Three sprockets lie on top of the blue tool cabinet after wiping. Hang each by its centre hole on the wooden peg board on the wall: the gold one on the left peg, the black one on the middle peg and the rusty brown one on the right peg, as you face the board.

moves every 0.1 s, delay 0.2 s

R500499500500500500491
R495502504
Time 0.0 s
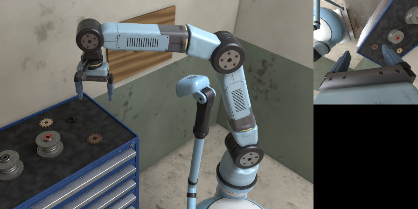C537 R452665475500600500400500504094e560625491

R488508511500499500500
R478515520500497500500
R471519527500495500500
R466523532500492500500
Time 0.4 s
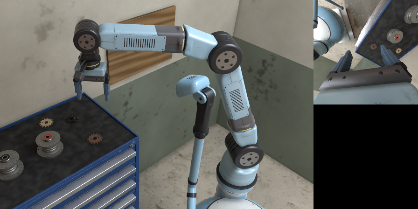C537 R449667478500600500400500503085e558625491

R464524533500488500500
R464525534500485500500
R464525534500484500500
R464524534500484501500
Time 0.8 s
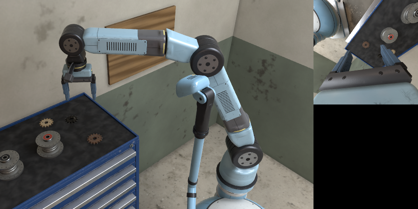C537 R434677492500600500401500488085e545631495

R463524533500484501500
R464524533500484500500
R464526533501484500500
R465526533501484500500
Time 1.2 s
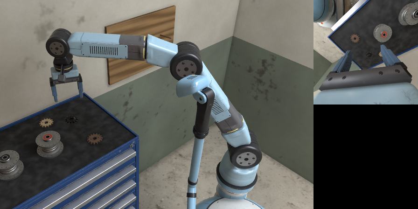C537 R418688506500600500406500465085e530640501

R465527532500484500500
R465529532500484501500
R466530532500484501500
R468533529500483500500
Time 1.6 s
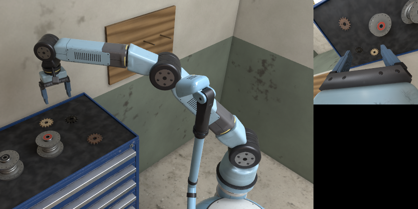C537 R402700520501600500418500443085e513655509

R469537528500484500500
R473537524500485500500
R477539522500487500500
R481539517501490500500
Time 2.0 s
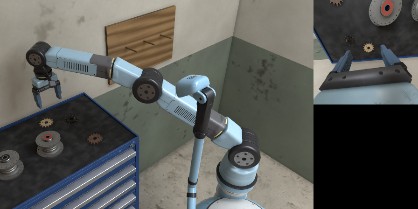C537 R388716533500600500434500425085e497677516

R486539512501493500500
R491535508500496501500
R496527505500498501500
R498518501
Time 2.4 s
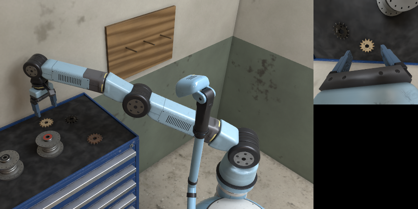C537 R381733539501600500445500416085e487698520

R499508500
hold
R500498500500500500500
hold
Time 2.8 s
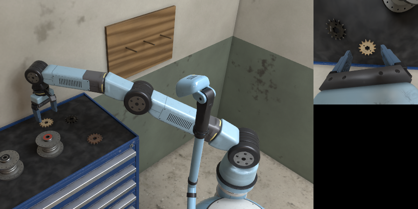C537 R380740540500600500446500416085e488696521

hold
hold
hold
R499498499
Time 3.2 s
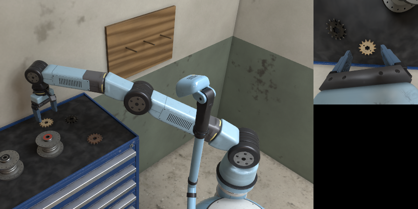C537 R380740540500600500446500416085e488696521

hold
hold
hold
R498504501
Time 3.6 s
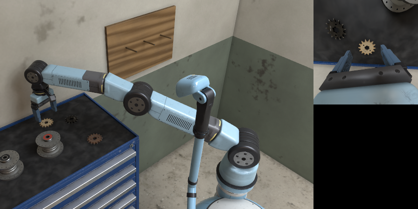C537 R380739540500600500446500416085e488697521

R496510502
R494516502
R495516501
R497517500
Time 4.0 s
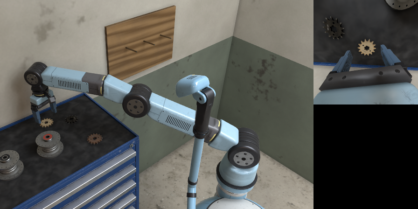C537 R379743541500600500446500416085e487699521

R499514500
R499512500
R499510500
hold
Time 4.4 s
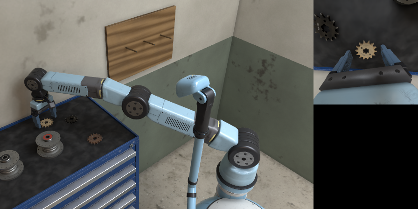C537 R377750541500600500446500416085e486702521

R500500500
hold
hold
R500499500500500500460
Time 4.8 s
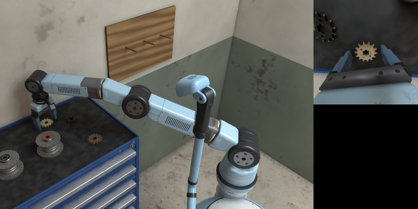C537 R377752541500600500446500416085e486701521

R500499500500500500460
R500499500500500500460
R500499499500500500460
R500499499500500500460
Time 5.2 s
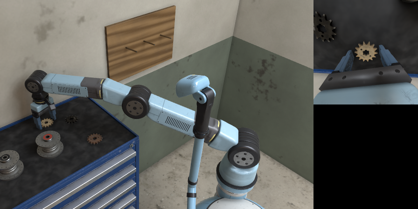C537 R377752541500600500446500416071e486701522

R500499500500500500490
R500498500500500500490
R500492500500500500490
R501484500
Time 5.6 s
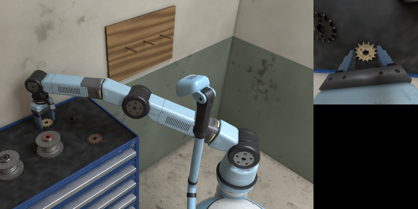C537 R377752541500600500446500416063e486701521

R503475501
R506470502
R507473503
R506481503
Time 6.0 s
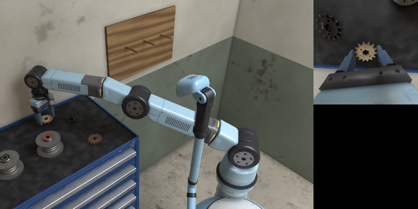C537 R378745541500600500446500416063e486702521

R503491501
R501495500
hold
hold
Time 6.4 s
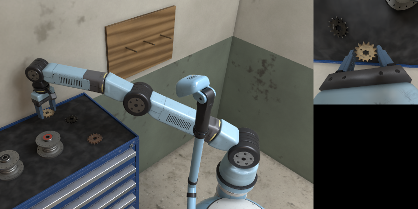C537 R380738542500600500446500416063e488698522

R507492504
R516485509501500501500
R523482514503501504500
R526485515505501505500
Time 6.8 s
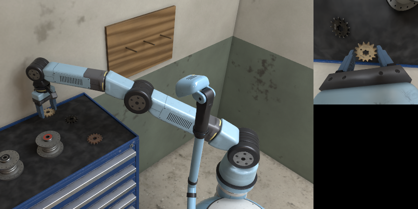C537 R382737544500600500446500416063e489695522

R529485518506501506500
R532486520507502509500
R535485523508502512500
R539484525508502515500
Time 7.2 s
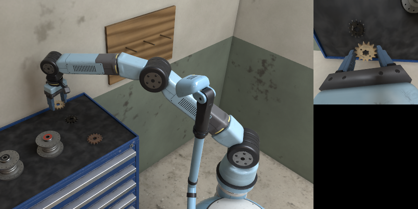C537 R393731551491599508445502417063e504669524

R541485526507502516500
R542483526507501516500
R542484526507500516500
R542484526507499517500
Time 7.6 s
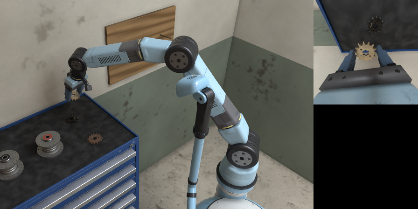C537 R410725563470593519442498418063e528644522

R542483526507499517500
R542483526507499516500
R542482526508499515500
R543482527509500515500
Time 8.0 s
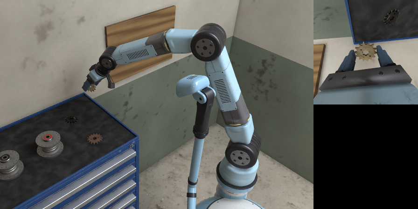C537 R428718574447580527445492417063e552630520

R543482527511501514500
R543483527512502513500
R542482527512504513500
R542482527513506512500
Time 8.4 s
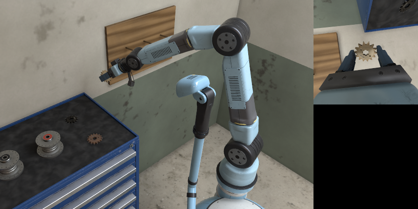C537 R447711586431562538446492416063e571623518

R542483526513507511500e519495487
R541483526513508511500
R541484528512510510500
R538484525512510510500
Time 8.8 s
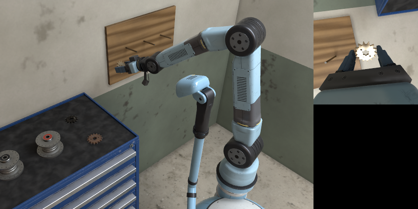C537 R465704599426540554440497420063e582620512

R540484527511511510500
R537486526508509508500
R533487525506506505500
R524490523503504502500
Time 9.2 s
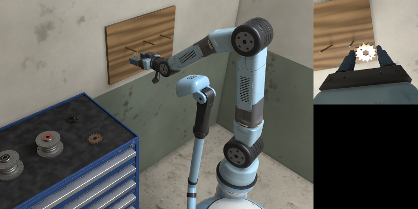C537 R482698610431519570429500430063e587619510

R513494520501502501500
R505497512
hold
hold
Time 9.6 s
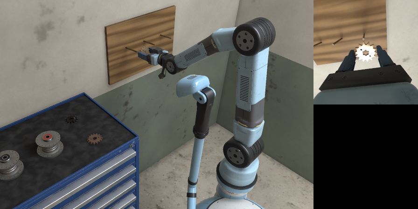C537 R491695620434514573426500433063e589619511

hold
R494503506
R489508512
R485513518
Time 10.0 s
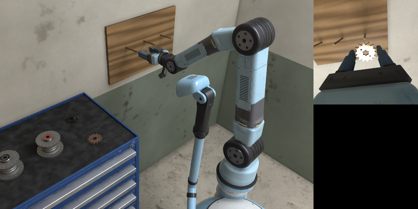C537 R491695620434514573426500433063e589619511

R484512520501499501500
R484510519
R487506515
R489502512
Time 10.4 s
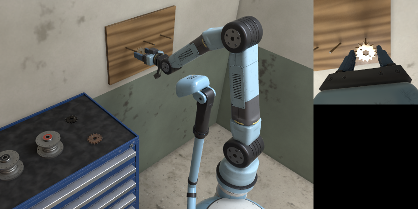C537 R484701628433514573426500432063e581621520

R489501512
R488501513
R486501515
R485502517
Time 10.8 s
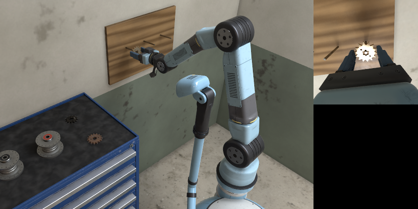C537 R479702634433513573426500432063e575623526

R484502517
R486504515
R490504510
R495502505
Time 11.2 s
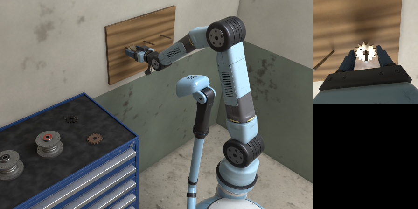C537 R472704642433513573426500432063e569627532

R498500501
hold
hold
R500499500500500500521
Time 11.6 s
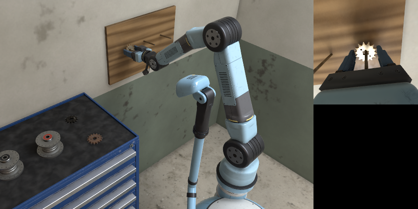C537 R470705644433513573426500432063e566628535

hold
hold
R500499499
hold
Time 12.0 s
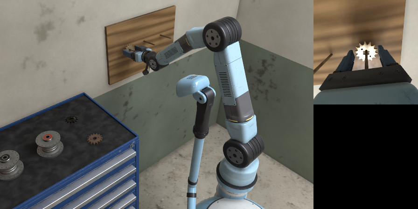C537 R470705644433513573426500432076e566628535

hold
R504497494
R512496486
R520494474500500499500
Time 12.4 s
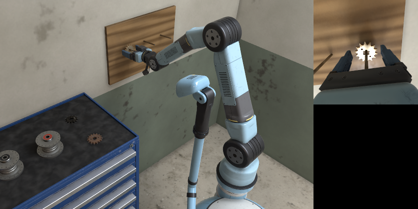C537 R471705643433513573426500432084e567628534

R525494463499500499500
R517496454497498498500
R499502450494495495500
R484507452490493491500
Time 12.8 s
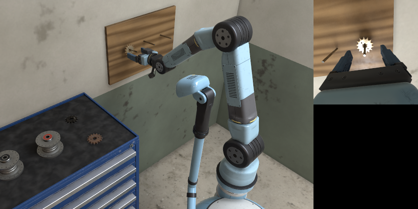C537 R479703631433515573427500432084e574624527

R476509458488492489500
R471510464486492489500
R468511466485493489500
R467511468486494488500
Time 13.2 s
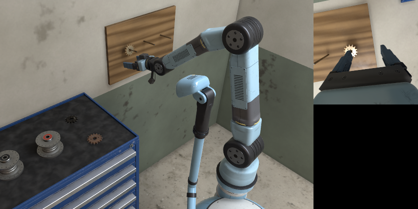C537 R472707612429534562434499425084e581621517

R466512468486495487500
R466512469486497487500
R466511470487498487500e475506500
R466511470487499486500
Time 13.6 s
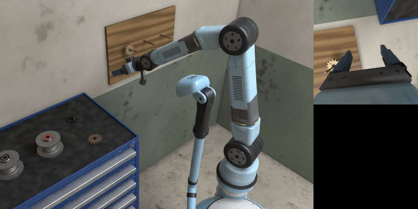C537 R458712598433558546439494421084e577621516

R467511471488501485500
R466511468489501485500
R466512469490501484500
R467512470490501483500
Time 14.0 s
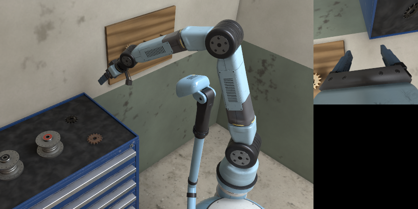C537 R443717584448578534438492422084e565624516

R466511468490501483500
R467510469490501484500
R467512469490500484500
R467513468489499484500
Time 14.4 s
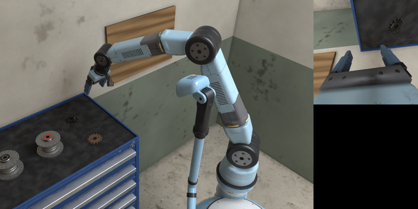C537 R429723571470593522435497424084e547632517

R466515468489498484500
R467517469489498487500
R469521472492499491500
R476522478495500495500
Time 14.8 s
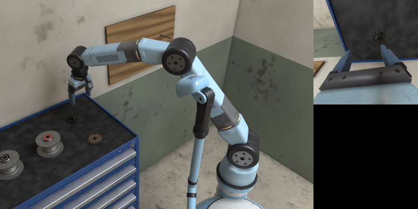C537 R415729557493600507436501423084e526646521

R484522485497500498500
R492516494
R497508498
hold
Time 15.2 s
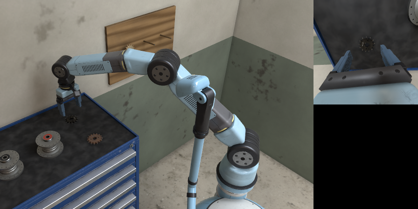C537 R406739549500600500437500423084e512659522

hold
R500508500
R500517500
R500521500
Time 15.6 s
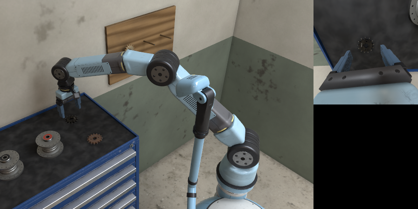C537 R405740548499600500437500423084e511660522

R501519500
R500517500
R500514500
R500507499
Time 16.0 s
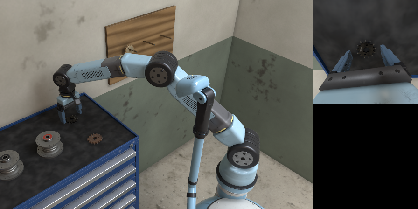C537 R406749548500600500437500423084e510661523

hold
R500500500
hold
R500499500500500500460
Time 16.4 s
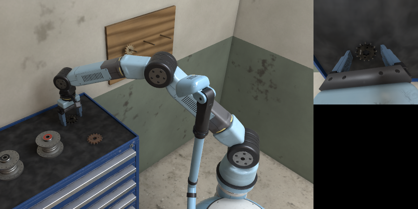C537 R406752548500600500437500423084e509662523

R500499500500499500460
R500499500500499500460
R499499500500500500460
R499499499500500500460
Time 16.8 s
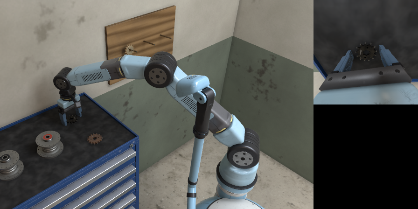C537 R406752549500600500437500422074e509662523

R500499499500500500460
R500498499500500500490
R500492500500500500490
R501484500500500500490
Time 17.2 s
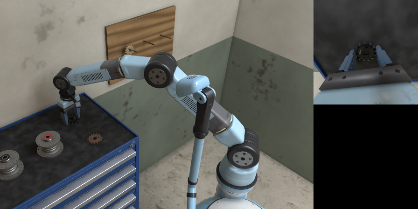C537 R405752548500600500437500422060e509662523

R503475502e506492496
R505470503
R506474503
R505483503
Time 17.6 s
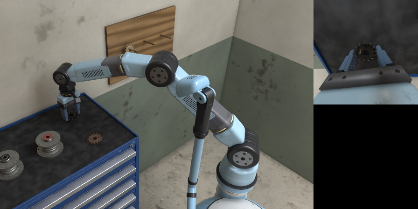C537 R406745549500600500437500422061e510661522

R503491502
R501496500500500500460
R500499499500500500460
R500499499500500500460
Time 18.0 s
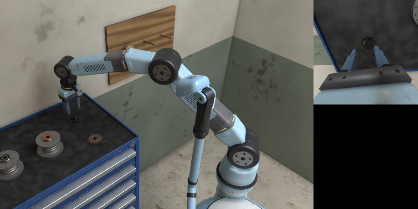C537 R408739550500600500437500422050e513658522

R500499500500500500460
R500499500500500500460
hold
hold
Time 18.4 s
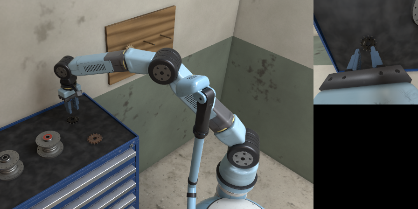C537 R408739550500600500437500422026e513658522

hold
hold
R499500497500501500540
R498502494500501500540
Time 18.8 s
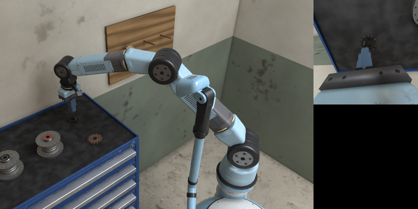C537 R408739550500600500437500422000e513658522

R498502494500501500540
R498501495500501500540
R499500497500501500540
R500500499500500500540
